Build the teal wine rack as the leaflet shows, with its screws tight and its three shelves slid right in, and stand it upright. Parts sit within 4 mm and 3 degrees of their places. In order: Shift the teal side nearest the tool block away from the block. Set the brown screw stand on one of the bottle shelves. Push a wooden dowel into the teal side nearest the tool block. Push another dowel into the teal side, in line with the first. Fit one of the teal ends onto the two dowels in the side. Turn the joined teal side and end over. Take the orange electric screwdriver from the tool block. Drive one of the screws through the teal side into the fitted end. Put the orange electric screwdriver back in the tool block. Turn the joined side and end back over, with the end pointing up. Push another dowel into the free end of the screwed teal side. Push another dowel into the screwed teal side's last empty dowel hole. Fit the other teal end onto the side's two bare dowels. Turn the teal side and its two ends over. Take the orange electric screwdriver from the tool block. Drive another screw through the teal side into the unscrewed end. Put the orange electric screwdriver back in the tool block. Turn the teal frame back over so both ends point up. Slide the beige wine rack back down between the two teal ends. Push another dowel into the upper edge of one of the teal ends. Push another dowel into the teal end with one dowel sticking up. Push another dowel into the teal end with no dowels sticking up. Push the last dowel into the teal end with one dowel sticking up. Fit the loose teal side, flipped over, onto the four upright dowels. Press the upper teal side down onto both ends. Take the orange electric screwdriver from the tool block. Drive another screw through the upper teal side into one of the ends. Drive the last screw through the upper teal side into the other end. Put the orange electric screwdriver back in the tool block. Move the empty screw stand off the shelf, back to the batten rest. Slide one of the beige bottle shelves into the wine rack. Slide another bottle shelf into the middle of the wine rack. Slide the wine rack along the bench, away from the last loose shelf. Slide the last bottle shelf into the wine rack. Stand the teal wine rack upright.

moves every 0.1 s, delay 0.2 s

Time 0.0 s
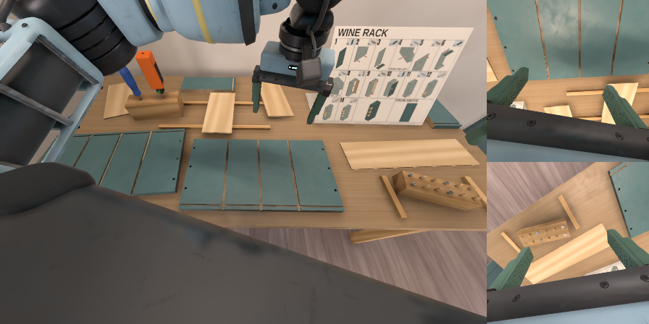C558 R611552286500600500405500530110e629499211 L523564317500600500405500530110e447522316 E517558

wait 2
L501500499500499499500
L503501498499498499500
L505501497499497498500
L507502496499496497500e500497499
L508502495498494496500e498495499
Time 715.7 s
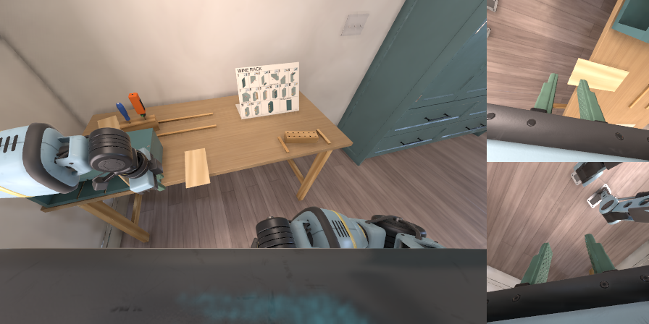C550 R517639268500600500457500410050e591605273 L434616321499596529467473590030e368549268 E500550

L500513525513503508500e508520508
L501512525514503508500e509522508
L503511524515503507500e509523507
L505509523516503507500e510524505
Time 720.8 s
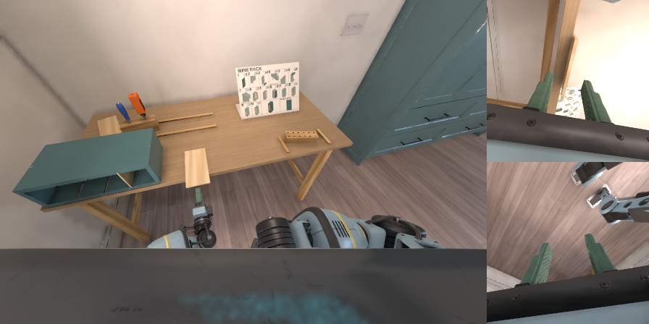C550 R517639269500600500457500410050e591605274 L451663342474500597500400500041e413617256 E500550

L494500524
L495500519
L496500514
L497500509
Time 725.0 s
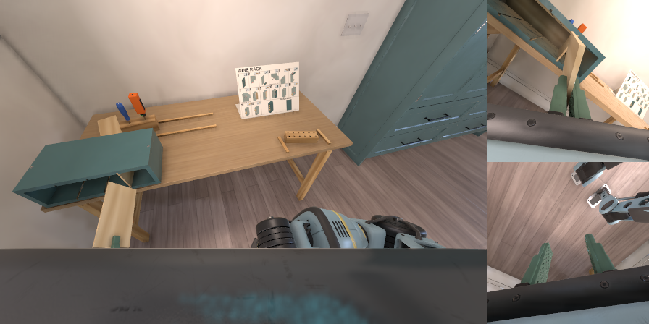C550 R517639269500600500457500410050e591605274 L385649286473493596590462522005e365585227 E500550

L456499484495497524500e495489499
L467499488497498517500
L478499494498499511500
L490501496
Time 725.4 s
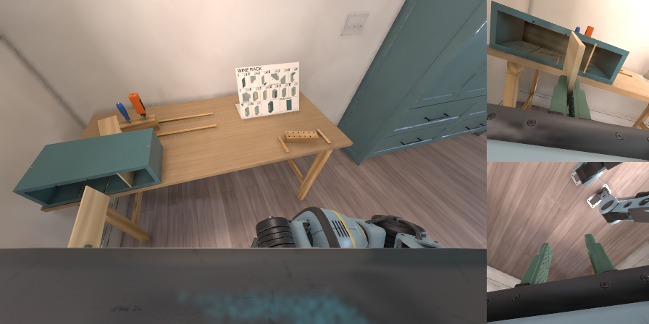C550 R517640269500600500457500410050e591604274 L367649280473490596596495527005e363580226 E500550

L497500499500499502500
hold
hold
L499500506
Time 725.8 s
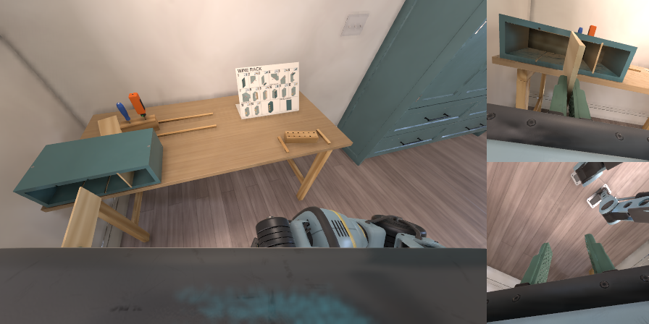C550 R517640269500600500457500410050e591605274 L364650279472490596596500528005e362580226 E500550

L497500513501501499500
L495501517
L495501518501501499500
L496501514
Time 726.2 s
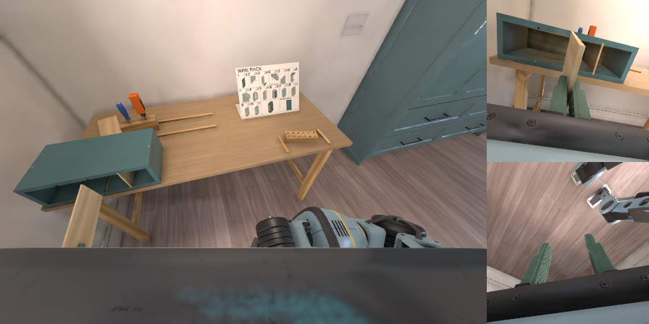C550 R517640269500600500457500410050e591605274 L363650284473489596596499527005e363580227 E500550

L498502509
L499505505
L500506502
L502505501
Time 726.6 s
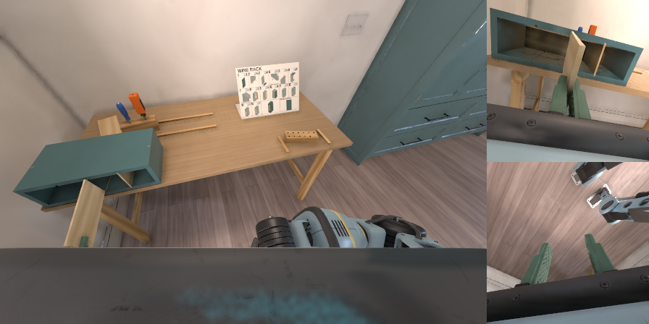C550 R517640269500600500457500410050e591605274 L362651288474489596596499526005e363581228 E500550

L503503500
L503502501
L503501501
L503500501
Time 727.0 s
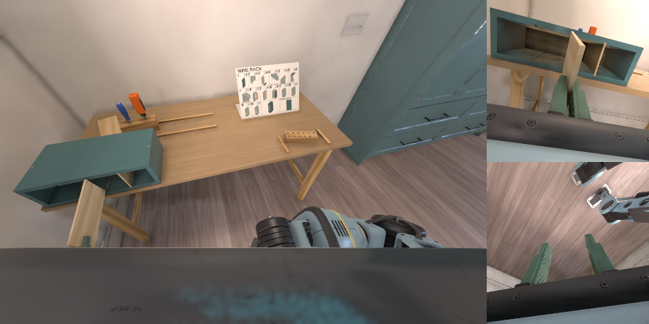C550 R517640269500600500457500410050e591605274 L363652288473488596596499527005e364583228 E500550

hold
L500500500
L498499500499502499500
L498497501497501499500
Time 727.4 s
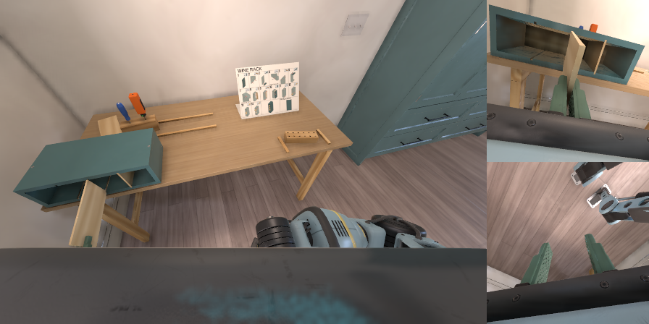C550 R517640269500600500457500410050e591605274 L363653288473489596596499528005e364583228 E500550

L499495501496501499500
L499495502496500499500
L499496502496500499500
L499497503
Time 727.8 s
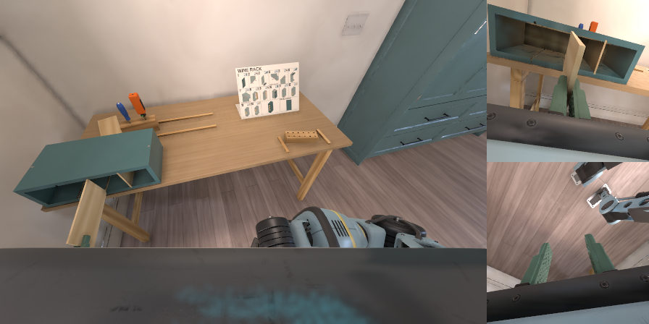C550 R517640269500600500457500410050e591605274 L363651289473493596596499527005e362579228 E500550

L499498503
hold
hold
hold
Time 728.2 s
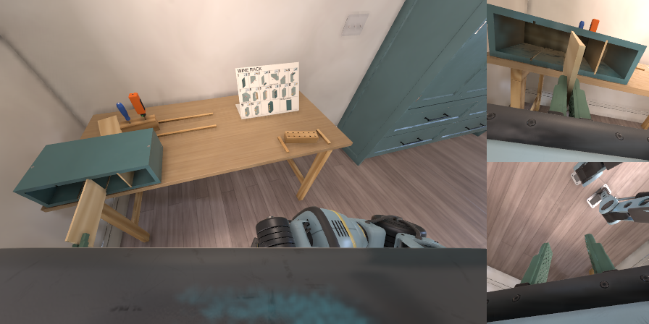C550 R517640269500600500457500410050e591605274 L362650290473495596596499527005e361577228 E500550

L499499504499500499500
L497498509498500499500
L495496515
L494496519498500500500
L492496528498500500500
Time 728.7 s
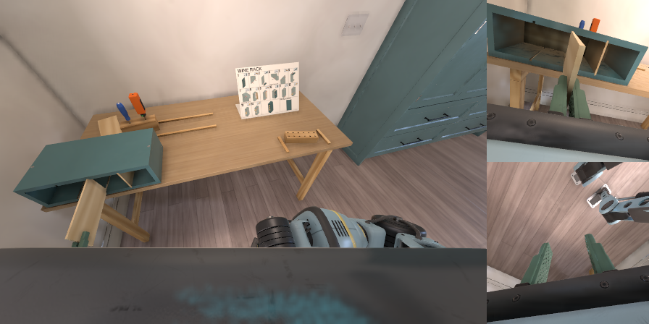C550 R517640269500600500457500410050e591605274 L362649292473497596596498527005e361575228 E500550

L490497536
L489498539
L489498540
L488499541
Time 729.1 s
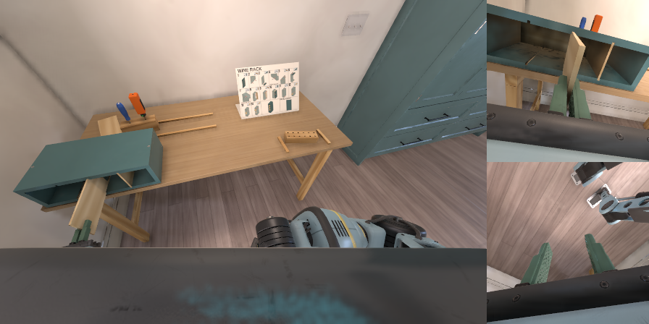C550 R517640269500600500457500410050e591605274 L358648305473500596596499527005e361575231 E500550

L488499541
L488499541
L489499541e508509519
L489499540
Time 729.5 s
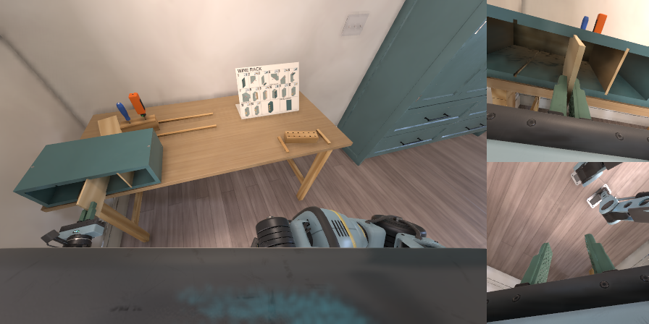C550 R517640269500600500457500410050e591605274 L353647323474499596596499526005e363579237 E500550

L489499539
L491499531
L494499522
L496500514
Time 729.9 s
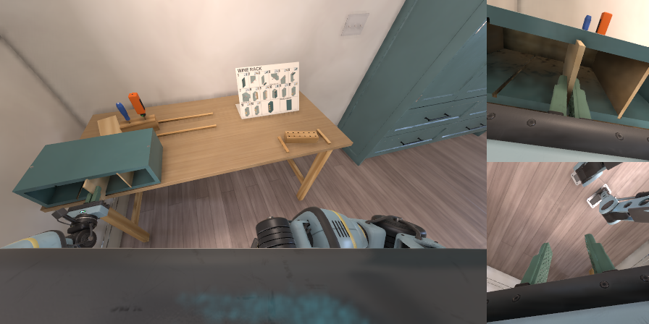C550 R517639269500600500457500410050e591605274 L348647339474499596596499526005e367583245 E500550

L497499509
L498500505
L498499505
hold
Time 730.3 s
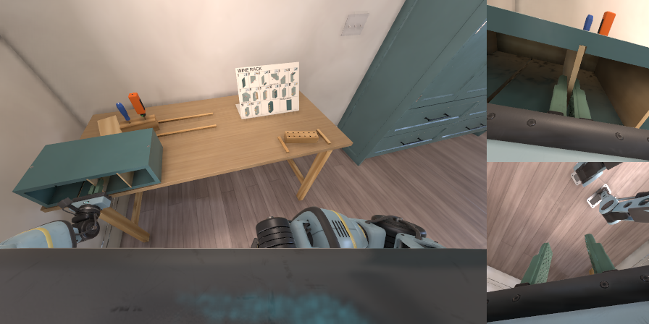C550 R517639269500600500457500410050e591605274 L347647345474499596596499526005e369585248 E500550

hold
hold
hold
L500500501
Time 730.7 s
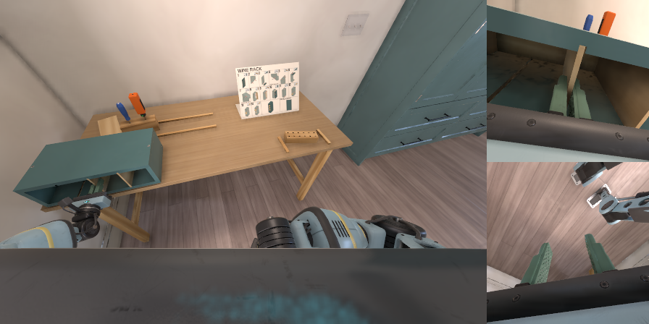C550 R517639269500600500457500410050e591605274 L347647345474499596596499526005e369585248 E500550

hold
hold
L500500501
L500500500
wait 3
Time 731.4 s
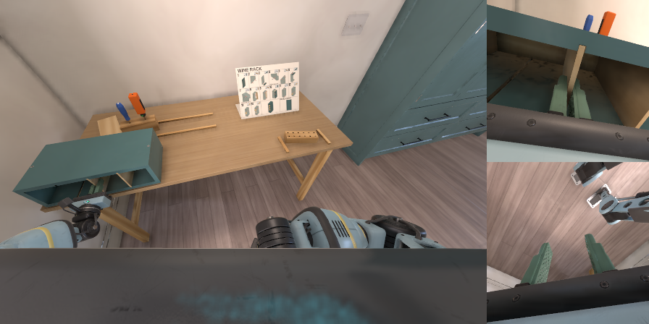C550 R517639269500600500457500410050e591605274 L347647345473499596596499526005e369585248 E500550

L500500500500500500525
L500500501
L499500503
hold
hold
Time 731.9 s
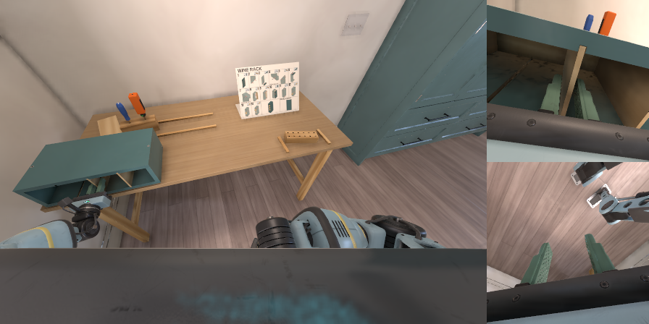C550 R517639269500600500457500410050e591605274 L347647346474499596596499526030e370585248 E500550

hold
hold
L501500495
L503500488
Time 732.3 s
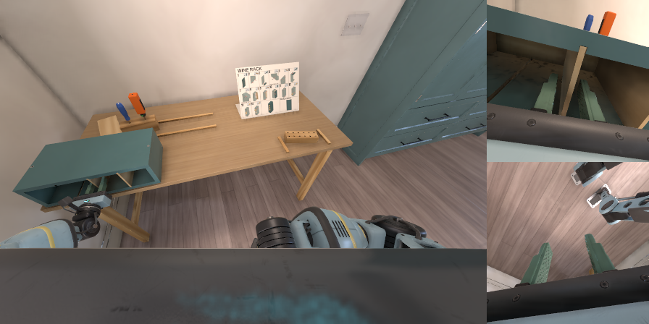C550 R517639269500600500457500410050e591605274 L347647346474499596596499526030e370585248 E500550

L507499477500500499500
L512498466499500498500
L517493467497500494500
L522486476495501489500
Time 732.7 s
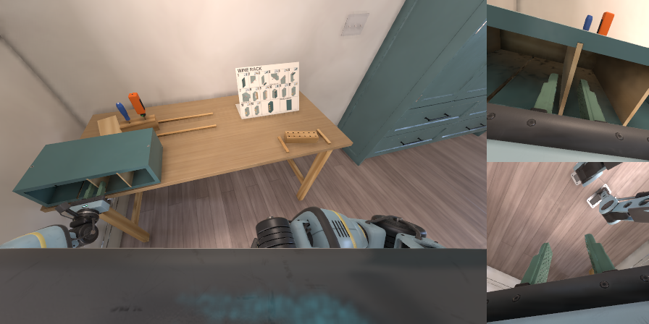C550 R517639269500600500457500410050e591605274 L350647336473500596596498527030e366581242 E500550

L527479489493501483500
L531474498491500478500
L533471504489499476500
L534472504488498475500
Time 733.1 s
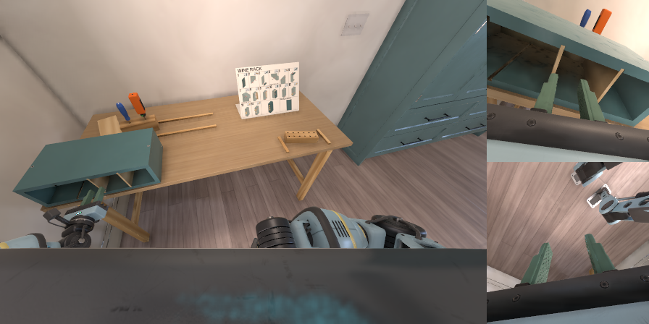C550 R517639269500600500457500410050e591605274 L361639330475516596593478528030e359567235 E500550

L534474504488497475500
L534476504488496476500
L534477503488495477500
L534478502488493477500
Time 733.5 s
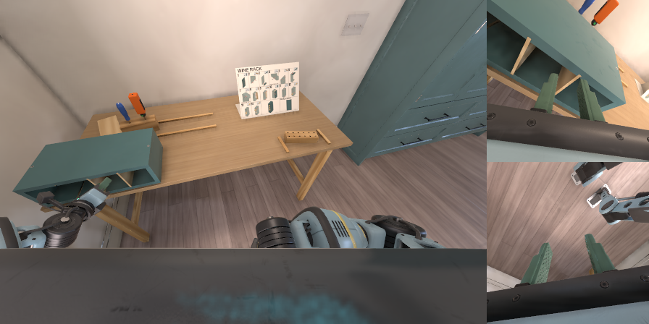C550 R517639269500600500457500410050e591605274 L373629331480538590581455537030e356557232 E500550

L534480502487492477500
L533482502486491478500
L534484502486490478500
L535485501485489479500
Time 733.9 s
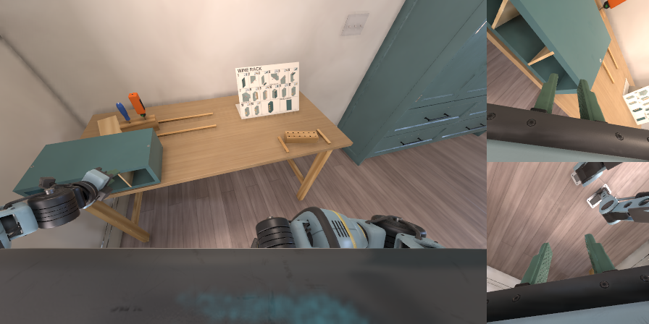C550 R517639269500600500457500410050e591605274 L389618332489562578555439557030e355552232 E500550

L535487501484488480500
L534488501484487482500
L534489501484486483500e509511531
L534490500484485484500
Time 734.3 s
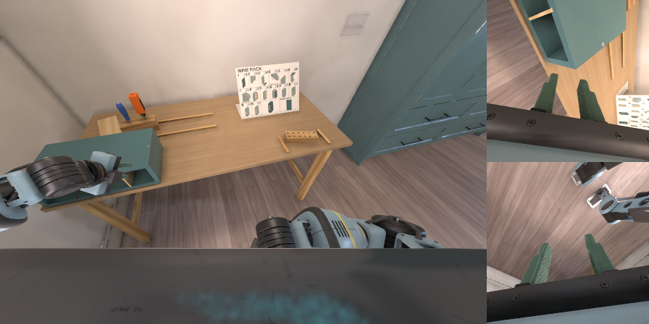C550 R517639269500600500457500410050e591605274 L404612333497580560526442578030e357556241 E500550

L534491500483484485500
L534493500482484486500
L535494500482484487500
L535495500482483488500
